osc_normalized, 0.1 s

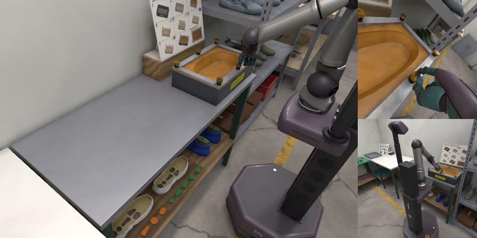R 407 9 951, 0 0 -100, 26 -97 0, 0, tips 33 78 95, 34 118 118, 5 40 64, -10 38 58, -22 38 54. Base. Camera 57 1066 1509, 42 -64 -64, -81 -59 7

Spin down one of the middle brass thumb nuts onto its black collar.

[-0.006, 0.035, 0.002, 0.000, 0.000, 0.000, 1.00, 0.000, 0.000, 0.000, -0.015, -0.005, 0.001, 0.000, 0.000, 0.000, 0.000, 0.000, 0.000, 0.000, 0.000, 0.000, 0.000, 0.000, 0.000]
